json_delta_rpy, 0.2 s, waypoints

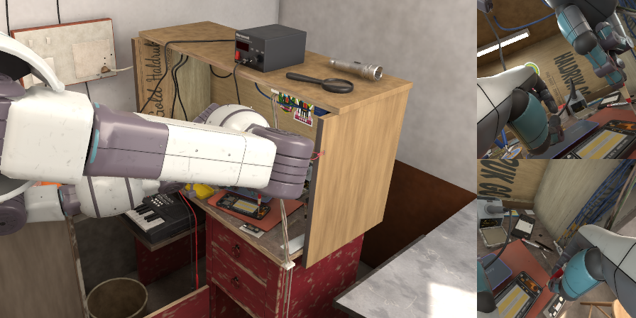R 742 -20 862, 8 -4 -100, 59 -81 8, 0, tips 22 44 153, 25 70 155, 9 56 79. L 793 100 829, 71 -25 -65, -66 5 -75, 0, tips 24 -45 133, 27 -72 135, 9 -54 93. Base. Camera -74 -853 1592, 58 66 -47, 76 -65 3

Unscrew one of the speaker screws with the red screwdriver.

{"right": {"position": {"x": 0.0, "y": 1.8, "z": -0.7}, "thumb": {"thumb_x": 1.6, "thumb_y": 13.0, "thumb_z": -4.0}, "index": {"index_x": 1.8, "index_y": -14.3, "index_z": -4.9}, "middle": {"middle_x": 0.0, "middle_y": 0.0, "middle_z": -0.1}}, "left": {"position": {"x": -0.2, "y": 0.0, "z": -0.4}, "thumb": {"thumb_x": -0.4, "thumb_y": 0.4, "thumb_z": 0.1}, "index": {"index_x": -0.3, "index_y": -0.2, "index_z": 0.1}, "middle": {"middle_x": -0.3, "middle_y": -0.1, "middle_z": -0.5}}, "base": {"forward": -0.1, "left": 0.0, "turn_left": 0.0}}
